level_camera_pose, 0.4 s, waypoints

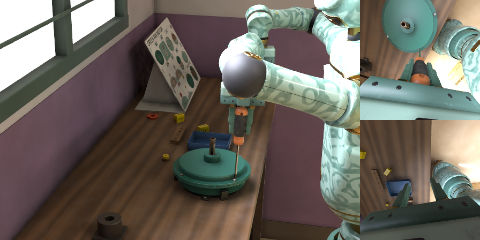R 251 610 1857, 0 100 0, 100 0 -4, 52. L 162 599 1443, -3 100 -2, 100 3 -3, 31. Base. Camera 801, 0 37 93, 100 -1 0
R563652714500600500600500496052 L541650611497600498600503497031 B500500500

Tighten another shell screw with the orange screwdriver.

R563653714 L541651609498600499551500414023
